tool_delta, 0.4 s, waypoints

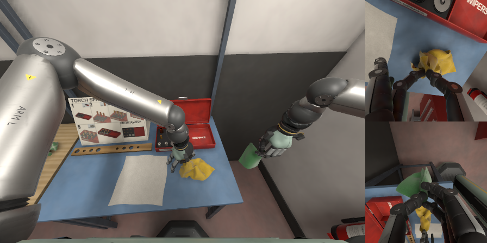R 354 480 284, -10 99 -2, 9 -1 -100, 0, tips 0 -8 146, 23 -1 145, 0 9 149, -23 -4 144. L 15 558 286, 14 99 5, 93 -15 33, 0, tips 0 8 145, 23 -87 141, 0 -8 148, -23 -78 145. Base. Head 0 45. Camera 669, 0 71 70, 100 0 0

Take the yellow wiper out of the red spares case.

R500501500500499500500t500511495i500500500m500489496r500500500 L501509517507500500500t500489495i500498499m500517492r500499500 B500500500
